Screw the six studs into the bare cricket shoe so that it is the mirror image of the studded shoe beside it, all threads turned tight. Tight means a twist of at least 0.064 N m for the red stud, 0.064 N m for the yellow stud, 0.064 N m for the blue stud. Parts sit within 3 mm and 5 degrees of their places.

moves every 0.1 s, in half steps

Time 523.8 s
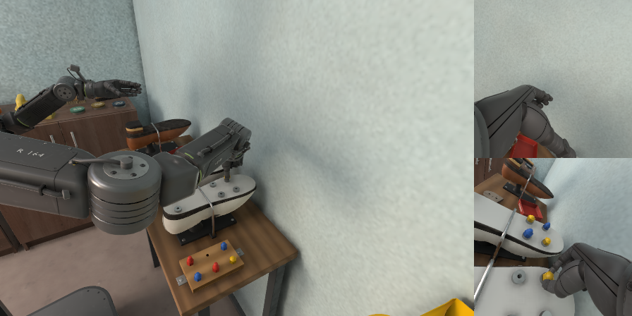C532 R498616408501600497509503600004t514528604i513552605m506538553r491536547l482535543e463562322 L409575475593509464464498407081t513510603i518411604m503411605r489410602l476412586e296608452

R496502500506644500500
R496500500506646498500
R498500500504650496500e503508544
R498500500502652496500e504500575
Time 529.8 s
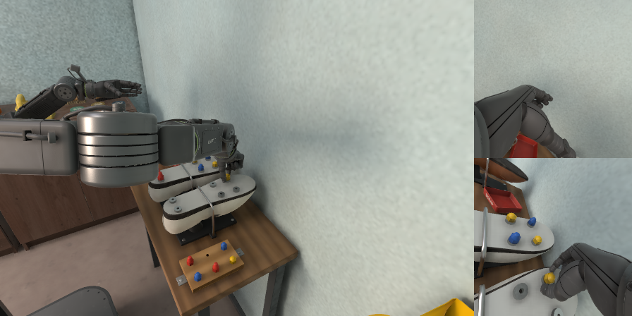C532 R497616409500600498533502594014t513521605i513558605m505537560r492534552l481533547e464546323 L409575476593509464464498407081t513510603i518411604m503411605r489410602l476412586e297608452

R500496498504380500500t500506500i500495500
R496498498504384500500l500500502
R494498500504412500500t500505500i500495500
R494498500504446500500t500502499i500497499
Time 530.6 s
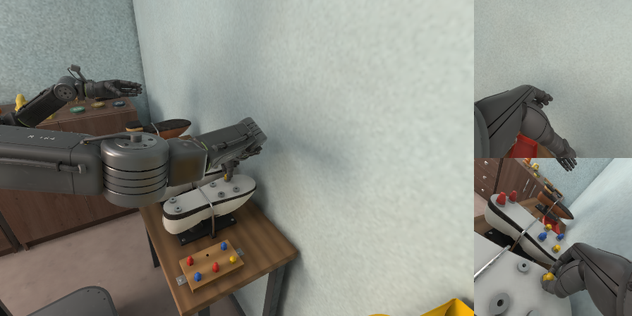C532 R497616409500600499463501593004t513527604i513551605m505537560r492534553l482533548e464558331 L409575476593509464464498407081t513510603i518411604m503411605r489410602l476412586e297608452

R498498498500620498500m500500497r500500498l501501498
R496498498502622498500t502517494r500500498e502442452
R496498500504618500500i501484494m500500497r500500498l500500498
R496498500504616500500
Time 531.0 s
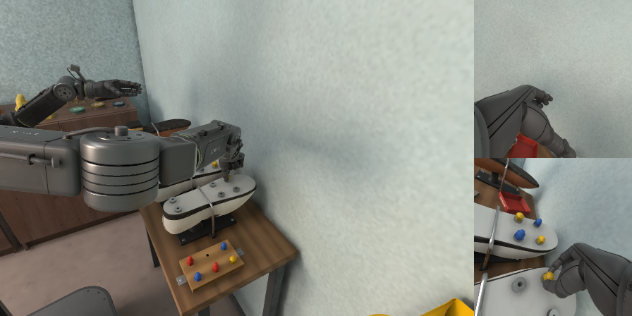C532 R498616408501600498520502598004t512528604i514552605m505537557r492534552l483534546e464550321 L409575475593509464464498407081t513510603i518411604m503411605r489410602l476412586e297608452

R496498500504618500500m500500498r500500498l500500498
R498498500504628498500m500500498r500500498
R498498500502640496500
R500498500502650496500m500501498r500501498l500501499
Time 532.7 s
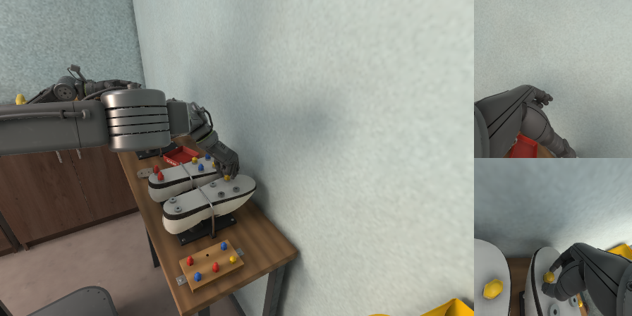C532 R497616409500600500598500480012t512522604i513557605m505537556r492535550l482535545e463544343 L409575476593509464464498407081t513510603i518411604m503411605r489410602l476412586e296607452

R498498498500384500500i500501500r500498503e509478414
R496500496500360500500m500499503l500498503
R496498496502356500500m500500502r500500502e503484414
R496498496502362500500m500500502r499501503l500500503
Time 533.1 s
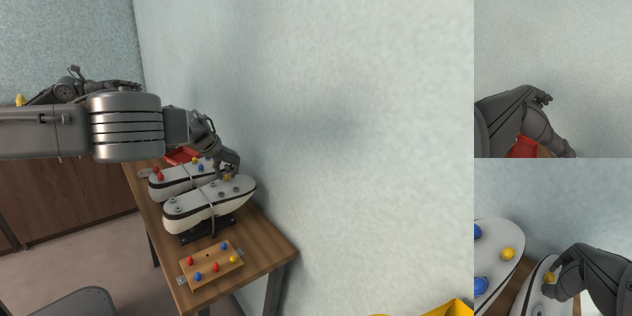C532 R497616409500600499593501536013t513521604i513558605m505536560r492533553l482533548e464541330 L409575475593509464464498407081t513510603i518411604m503411605r489410602l476412586e296608452

R498498496502370500500r500500501l500500501
R500496500502380500500m500501501r500501501l500500501
R504494502504388498500m500501501r500501501e502558474
R504494502504388498500e499592484
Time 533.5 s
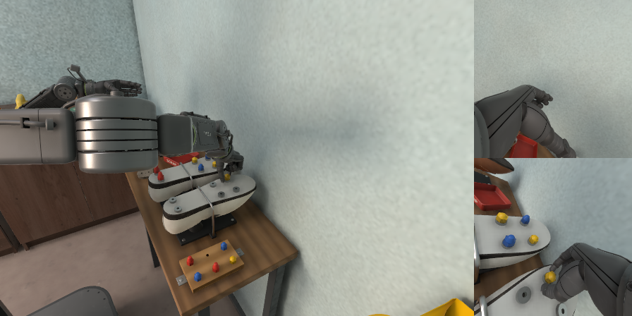C532 R497617409500600498541502591014t513521604i513558605m505536562r492534555l482533550e464542324 L409575476593509464464498407081t513510603i518411604m503411605r489410602l476412586e296608452

R502496498504378500500
R500496496504378502500t500503500i500496500
R496498498506402502500t500504500
R494498502506436500500i500495500
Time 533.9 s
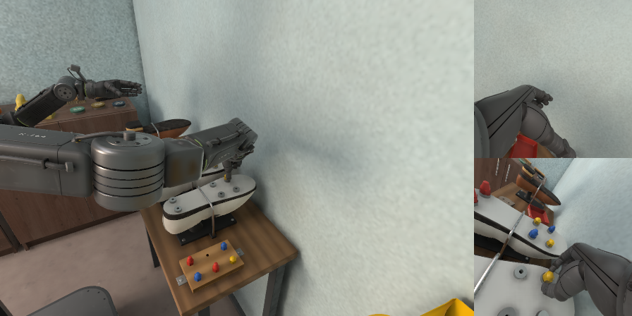C532 R498616408500600499479501598010t513523604i513556605m505536562r492534556l482533550e464556327 L409575475593509464464498407081t513510603i518411604m503411605r489410602l476412586e296607452

R494498502504464500500t500503500i500495500
R496498500500478500500t500503500i500495500
R498498498500484500500t500501500i500499500
R498498498500506500500t501506499i501494498m500500499r500500499l501500499
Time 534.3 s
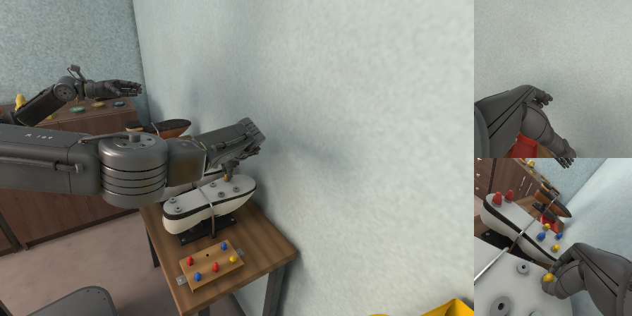C532 R497616409500600500462500593007t513525604i513552606m505537562r492534556l482533550e464558331 L409575475593509464464498407081t513510603i518411604m503411605r489410602l476412586e296607452

R500500498498554498500t501512496i502488495m500500497r500500497l501500498
R500500498498596498500t502516494i503484493e503460436
R498498498500618498500i502486494m500500497l501500498
R496498498502618498500t501516494i503484494m500500497r500500498l501500498
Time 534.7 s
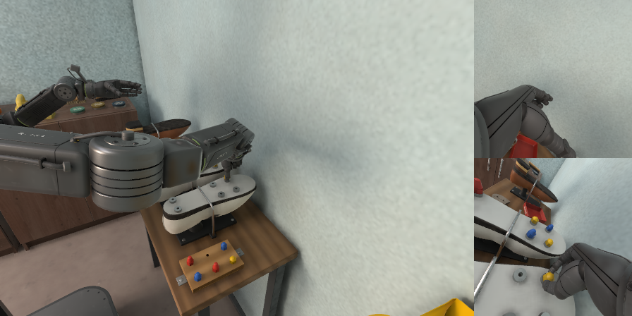C532 R498616409501600498500502600004t513527604i513551605m506537559r492534553l483533548e464553324 L409575476593509464464498407081t513510603i518411604m503411605r489410602l476412586e296607452

R496498498504614500500r500500498
R496498498504612500500t501515495m500500497r500500498l500500498
R496498500504616500500r500500498l500500498
R498498500502626498500
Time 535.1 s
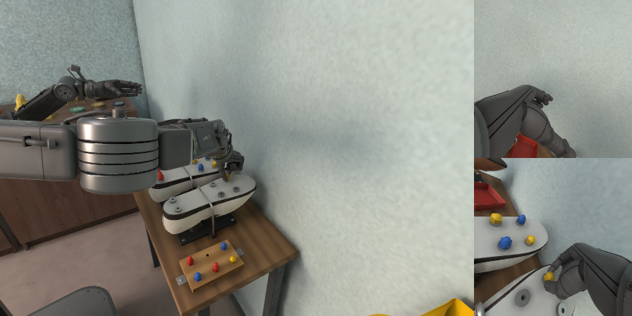C532 R497617409499600498559502581003t510528603i515552605m506537556r492534551l483533546e464546322 L409575476593509464464498407081t513510603i518411604m503411605r489410602l476412586e296607452

R498498500502638496500t505514496m500500498r500500498l500501498
R500496500502648496500e500514584
R498498500500646496500e496498608 Le500500502
R498498500500618496500t505514495m500501499r500501498l500501499e490484604 Le500500502
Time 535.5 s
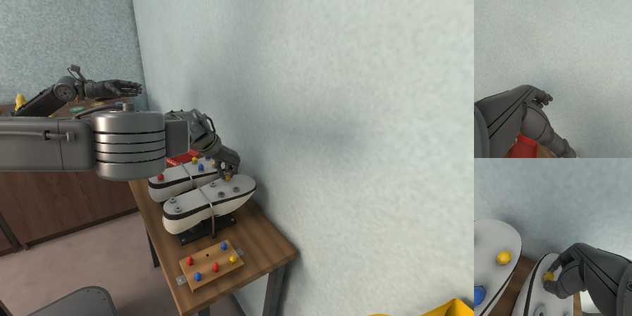C532 R497616409499600500596501527004t511528604i515551605m506537554r492534549l482533544e464547333 L409575475593509464464498407081t513510603i518411604m503411605r489410602l476412586e296608452

R496498498498582498500t504512496i501487495r500501499e489474585
R496498498498548498500t501504499i500496499m500500499r499500500
R498498498498526500500t500499500i500501500m500499501r500499501l500499501e493484538
R498498498498500500500t500499500i500501500
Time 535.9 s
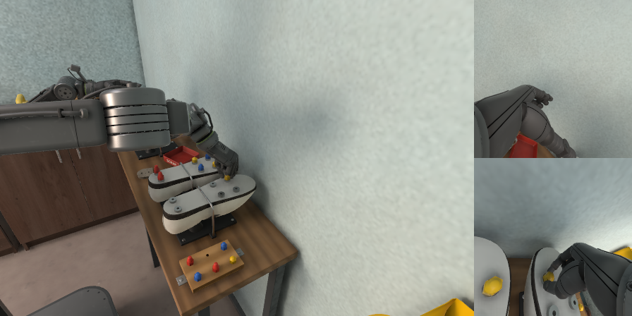C532 R497616409500600501598500481005t511527604i515552605m506537553r492534548l482534543e463543343 L409575476593509464464498407081t513510603i518411604m503411605r489410602l476412586e296607452

R498498498498472500500t500498500i500501500
R498498498500428500500t500497500i500502500e506486446
R498498496500392500500t500496500i500503500
R498498496500364500500e507488408
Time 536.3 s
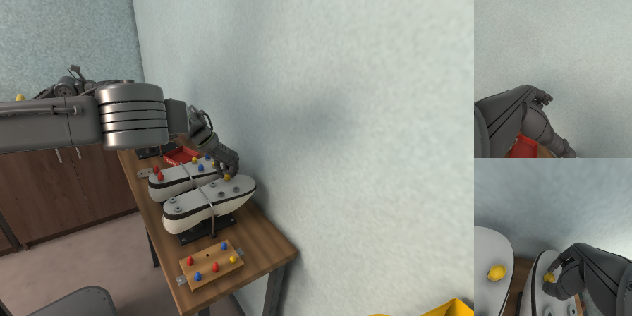C532 R497616409500600500600500509009t511524604i515555605m506537554r492533549l482533544e464541337 L409575476593509464464498407081t513510603i518411604m503411605r489410602l476412586e296608452

R496498496500356500500t501497500i499502500m500500503r500500503l500500501
R496498498500364500500i498501500m500500505l500500503
R498498498502378500500i498501500m500500505r500499503
R502496500502390500500m500500505r500500502
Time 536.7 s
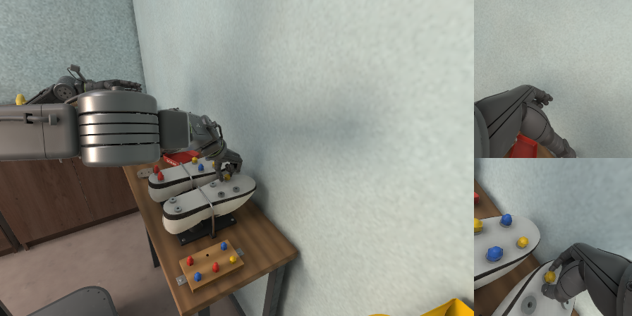C532 R497617408499600498572502569013t512521604i514557605m506536558r492533551l482533546e464540326 L409575475593509464464498407081t513510603i518411604m503411605r489410602l476412586e296607452

R504496500504396500500i499501500r500500502l500500502e502556472
R504494502504396500500t501500501r500501503l500500503e501590484
R502496498504394500500t501502501i500497500m500500501
R500496496504382500500t501504500i500495500
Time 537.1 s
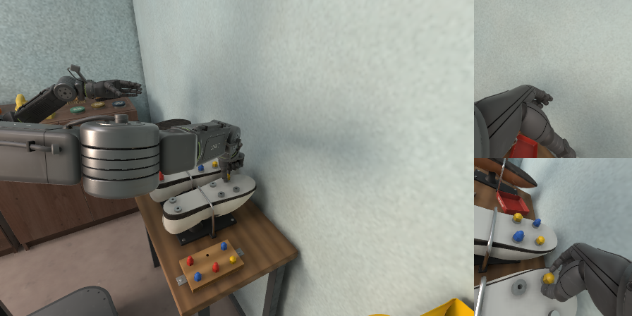C532 R497616409500600498515502599013t512521605i513557605m506536562r492534555l482533549e464550323 L409575475593509464464498407081t513510603i518411604m503411605r489410602l476412586e296608452

R496496498504380500500t500506500i500495500
R494498502504406500500t500506500i500495500
R494498502504440500500i500499500
R496498500502468500500t501503499i501495499
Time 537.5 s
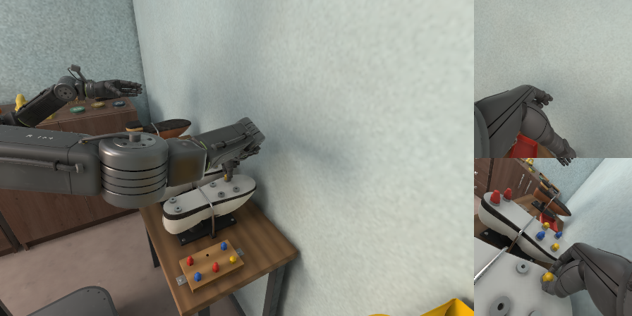C532 R497616409500600500462500593007t513525605i513553606m506536562r492534555l482533550e464558331 L409575476593509464464498407081t513510603i518411604m503411605r489410602l476412586e297608452

R496498498500492500500t501510496i502489496m500500498r499500498l501500499
R498500498498542500500t502517494i503483494m500500497l501500498
R500500500498590498500t502517494i503483494r500500497
R498498498500618498500t502518494i502484494m500500497l501500498
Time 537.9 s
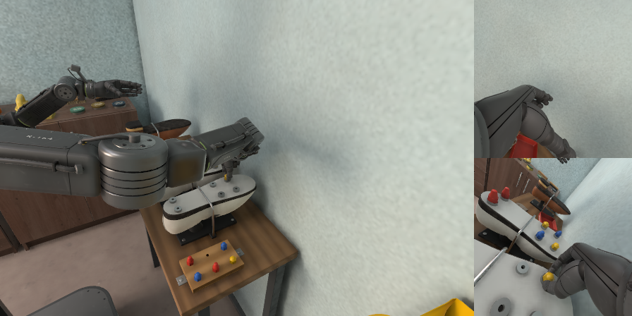C532 R498617409500600498475502597004t513527604i515551605m506536559r491534553l482533548e464557328 L409575476593509464464498407081t513510603i518411604m503411605r489410602l476412586e296608452

R496498498502624498500t502517494m500500497r500500498l501500498
R496500498504620500500i501483493r500500498
R496500498504616500500m500500497r500500498l500500498
R496500498504616500500
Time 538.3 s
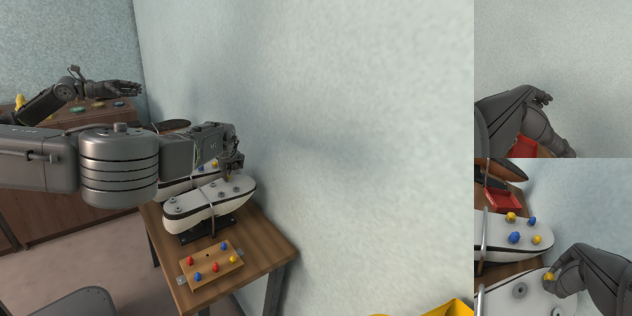C532 R497617409499600498540502591004t513528604i513551605m506536556r492534551l483533546e464549321 L409575476593509464464498407081t513510603i518411604m503411605r489410602l476412586e296608452

R496498500504626498500m500500497r500500498l500500498
R498498500502638496500
R500498500502648496500e502510582
R498498500500648496500t503514495m500501499r500501498l500501499e498496606
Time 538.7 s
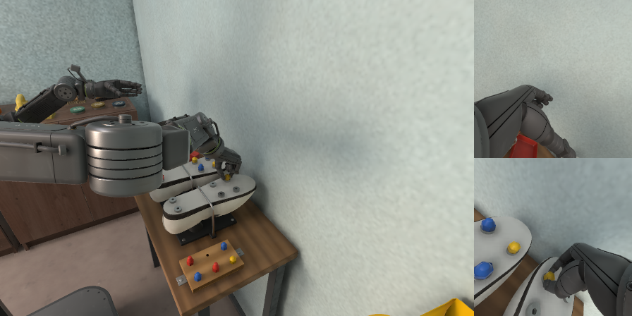C532 R497617409498600500591502542003t512528604i513552605m506536554r492533549l482533544e465549327 L409575475593509464464498407081t513510603i518411604m503411605r489410602l476412586e296608452

R498498498498624496500e494484604
R498498498498594496500t502512496i503485495r500501499e491476590 Le500494500
R498498498498558498500t500505499i501494499r500500501
R498498498498534498500t499500500i500501500m500499501l500499501e493482544
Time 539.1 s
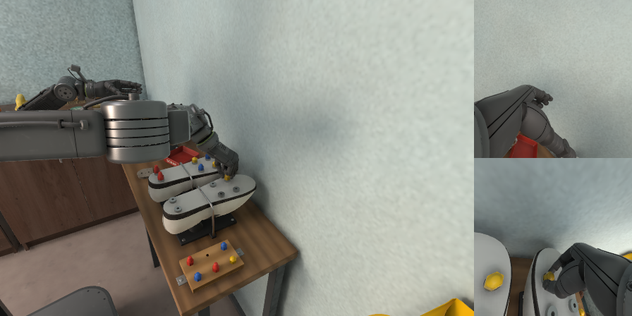C532 R497617409500600501599500485005t513527604i513552605m506537553r492534548l482534544e464546340 L409575476593509464464498407081t513510603i518411604m503411605r489410602l476412586e296607452

R498498498498518500500t500499500i499501500r500499501
Rt500498500i499501500
Rt501498500i500502500
Rt501496500i500504500
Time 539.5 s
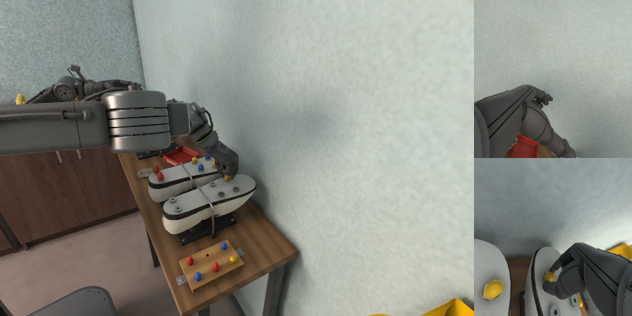C532 R497616409500600500597500477008t512525604i513555606m506536554r492533549l482533544e463545343 L409575476593509464464498407081t513510603i518411604m503411605r489410602l476412586e296607452

Rt500497500i500504499
R498498498t500497500m500500502r500500501l500500501
R498498498500494500500i500501500m500500505r500500503
R498498498500460500500l500500501e504486476
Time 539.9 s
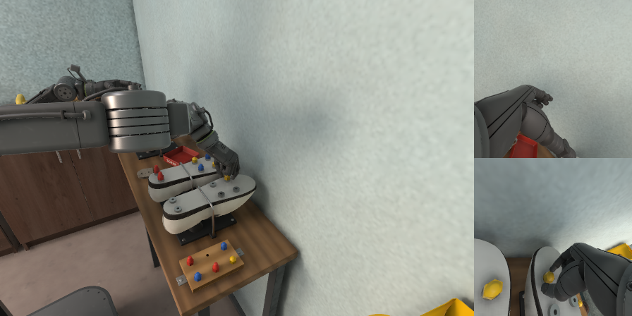C532 R497616409500600500597500478013t513522604i513558605m506536556r492533550l482533545e463545343 L409575476593509464464498407081t513510603i518411604m503411605r489410602l476412586e296607452

R500498498500420500500t500499500m499500505l500500503
R498498498500384500500m499500504r500500502e508480418
R498498496500368500500m500500502l500500503
R496498496502360500500m500500502r500500502e502488416
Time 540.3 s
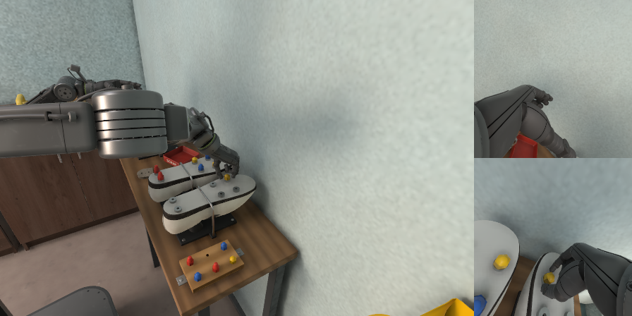C532 R497617409500600499596501528013t513521604i513558606m505536561r492533553l482533548e464542333 L409575476593509464464498407081t513510603i518411604m503411605r489410602l476412586e296607452

R496498496502360502500m500501501r499500503l501500502
R498498498502368500500
R500496500504380500500
R504494502504388498500m500500501e502556478
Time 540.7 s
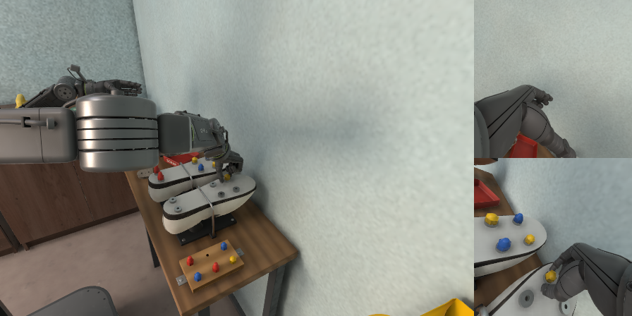C532 R497617408499600497559503581014t512521604i513558606m505537562r491533555l482533550e464541324 L409575475593509464464498407081t513510603i518411604m503411605r489410602l476412586e296607452

R504494502504386498500
R502496500504380500500
R500496500504370502500
R496496500506370502500
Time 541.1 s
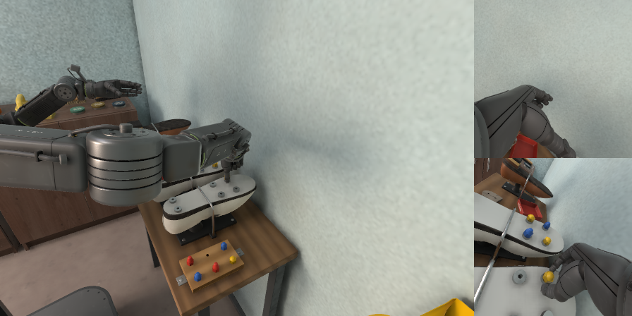C532 R498617408500600497491503600014t512521604i513558606m505536562r491533556l482533550e464553326 L409575475593509464464498407081t513510603i518411604m503411605r489410602l476412586e296608452

R494496502506402502500
hold
hold
Rt500502500i500497500
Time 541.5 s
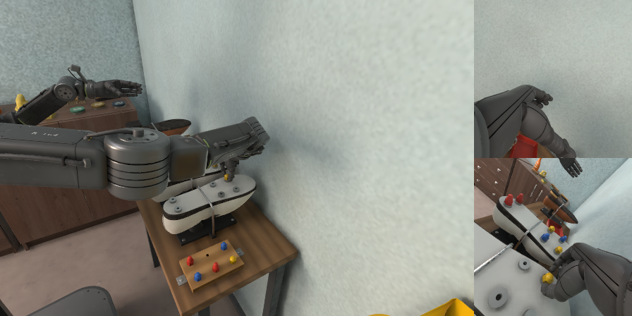C532 R497616409500600500451500587014t512521604i513558606m505536562r491533556l482533550e464558335 L409575476593509464464498407081t513510603i518411604m503411605r489410602l476412586e296608452

R496498498500498500500t500504500i500494500
Rt500504500
Rt500504500i500494500
Rt500504500i501494500
